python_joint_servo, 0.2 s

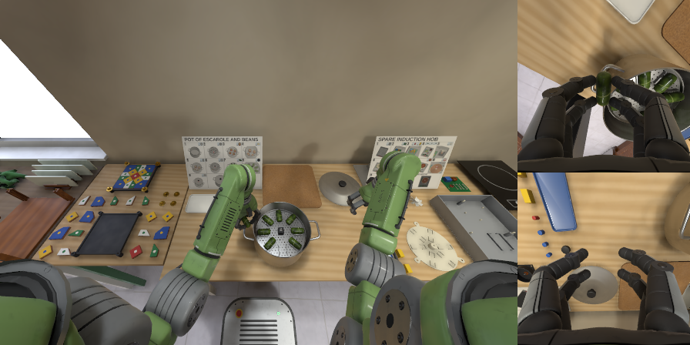R joints 30 -12 80 45 121 147 1, 455 -412 202, 0 0 -100, 0 100 0, 43, tips 18 -30 146, 18 30 146, -18 30 146, -18 -30 146. L joints -23 -33 89 55 121 149 -94, 408 51 189, -4 -2 -100, 55 -84 -1, 21, tips 19 18 146, 18 -19 146, -18 -18 146, -18 16 146. Torso joints 842. Base. Head 0 49. Camera 110 -1 825, 65 0 -76, 0 -100 0
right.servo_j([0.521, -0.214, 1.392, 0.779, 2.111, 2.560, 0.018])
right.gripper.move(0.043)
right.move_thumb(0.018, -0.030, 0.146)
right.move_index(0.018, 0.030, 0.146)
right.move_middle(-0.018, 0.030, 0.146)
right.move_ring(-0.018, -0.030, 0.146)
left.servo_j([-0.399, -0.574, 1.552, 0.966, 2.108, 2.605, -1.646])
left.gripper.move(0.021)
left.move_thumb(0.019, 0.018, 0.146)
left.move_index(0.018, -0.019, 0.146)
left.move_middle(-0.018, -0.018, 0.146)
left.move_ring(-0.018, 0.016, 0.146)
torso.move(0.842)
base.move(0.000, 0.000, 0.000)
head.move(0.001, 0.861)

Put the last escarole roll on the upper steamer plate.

right.servo_j([0.522, -0.213, 1.389, 0.781, 2.114, 2.557, 0.020])
right.gripper.move(0.044)
left.servo_j([-0.536, -0.561, 1.547, 0.953, 2.116, 2.609, -1.673])
left.gripper.move(0.006)
left.move_thumb(0.019, 0.015, 0.145)
left.move_index(0.018, -0.015, 0.144)
left.move_middle(-0.018, -0.015, 0.145)
left.move_ring(-0.018, 0.014, 0.145)
head.move(-0.002, 0.861)
